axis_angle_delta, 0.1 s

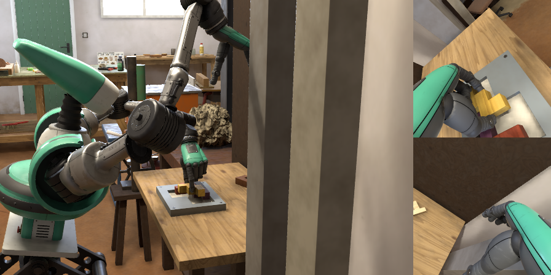R 479 -244 434, 0 0 -100, 100 0 0, 96, tips 15 -12 123, 21 106 124, 4 106 125, -13 107 122, -28 104 102. L 438 62 57, 0 -1 -100, -1 100 -1, 26, tips 16 -19 124, 16 -74 125, 6 -45 63, -10 -43 56, -22 -41 51. Base. Camera 53 -1394 584, 28 93 -24, 96 -29 0

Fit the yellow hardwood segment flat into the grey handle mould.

right position: 0.0 0.0 0.0
left position: 0.1 0.1 -0.5; gripper: 1.0; thumb: 0.3 -3.7 -1.3; index: 0.4 3.7 -1.4; middle: 0.0 0.0 0.0; ring: 0.0 0.0 0.0; little: 0.0 0.0 0.0
base: 0.0 0.0 0.0
